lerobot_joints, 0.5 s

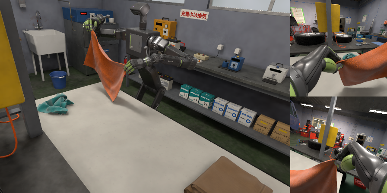R joints 78 63 -43 133 60 -58 67, 454 -134 1305, 48 54 -69, 78 9 62, 0, tips 16 37 122, 22 48 125, 5 43 123, -12 47 122, -28 84 110. L joints -38 71 37 133 71 -26 49, 422 269 1106, 36 -66 -66, -92 -14 -37, 0, tips 16 -38 124, 22 -50 126, 4 -50 126, -13 -47 122, -28 -49 109. Torso joints 475. Base. Camera 1199 1222 1549, -64 -61 -47, -72 69 8
{"right_j1.pos": 78.3, "right_j2.pos": 63.1, "right_j3.pos": -42.6, "right_j4.pos": 132.7, "right_j5.pos": 59.7, "right_j6.pos": -58.2, "right_j7.pos": 67.3, "right_grip.pos": 0, "right_thumb_x.pos": 16.3, "right_thumb_y.pos": 37.0, "right_thumb_z.pos": 122.3, "right_index_x.pos": 21.5, "right_index_y.pos": 47.6, "right_index_z.pos": 124.8, "right_middle_x.pos": 4.6, "right_middle_y.pos": 42.8, "right_middle_z.pos": 123.4, "right_ring_x.pos": -12.4, "right_ring_y.pos": 47.3, "right_ring_z.pos": 122.0, "right_little_x.pos": -27.6, "right_little_y.pos": 83.5, "right_little_z.pos": 109.8, "left_j1.pos": -38.5, "left_j2.pos": 70.9, "left_j3.pos": 37.1, "left_j4.pos": 132.9, "left_j5.pos": 71.3, "left_j6.pos": -25.7, "left_j7.pos": 49.5, "left_grip.pos": 0, "left_thumb_x.pos": 15.9, "left_thumb_y.pos": -37.9, "left_thumb_z.pos": 124.5, "left_index_x.pos": 21.6, "left_index_y.pos": -50.5, "left_index_z.pos": 125.7, "left_middle_x.pos": 3.8, "left_middle_y.pos": -50.0, "left_middle_z.pos": 126.3, "left_ring_x.pos": -12.6, "left_ring_y.pos": -47.1, "left_ring_z.pos": 122.0, "left_little_x.pos": -27.9, "left_little_y.pos": -49.0, "left_little_z.pos": 109.3, "t1.pos": 474.8, "forward.pos": 0.0, "left.pos": 0.0, "turn_left.pos": 0.0}

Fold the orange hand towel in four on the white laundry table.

{"right_j1.pos": 72.2, "right_j2.pos": 64.2, "right_j3.pos": -44.3, "right_j4.pos": 136.6, "right_j5.pos": 54.1, "right_j6.pos": -59.2, "right_j7.pos": 73.3, "right_grip.pos": 0, "right_thumb_x.pos": 21.4, "right_thumb_y.pos": 72.9, "right_thumb_z.pos": 101.6, "right_index_x.pos": 17.1, "right_index_y.pos": 23.5, "right_index_z.pos": 111.0, "right_middle_x.pos": 5.3, "right_middle_y.pos": 34.3, "right_middle_z.pos": 117.9, "right_ring_x.pos": -12.4, "right_ring_y.pos": 48.1, "right_ring_z.pos": 122.1, "right_little_x.pos": -27.6, "right_little_y.pos": 83.6, "right_little_z.pos": 109.8, "left_j1.pos": -36.2, "left_j2.pos": 72.1, "left_j3.pos": 53.2, "left_j4.pos": 131.2, "left_j5.pos": 79.0, "left_j6.pos": -41.1, "left_j7.pos": 39.8, "left_grip.pos": 0, "left_thumb_x.pos": 21.9, "left_thumb_y.pos": -82.3, "left_thumb_z.pos": 97.3, "left_index_x.pos": 17.7, "left_index_y.pos": -23.4, "left_index_z.pos": 110.7, "left_middle_x.pos": 5.5, "left_middle_y.pos": -35.0, "left_middle_z.pos": 117.3, "left_ring_x.pos": -12.6, "left_ring_y.pos": -47.1, "left_ring_z.pos": 122.0, "left_little_x.pos": -27.9, "left_little_y.pos": -48.9, "left_little_z.pos": 109.3, "t1.pos": 474.8, "forward.pos": 0.0, "left.pos": 0.0, "turn_left.pos": 0.0}
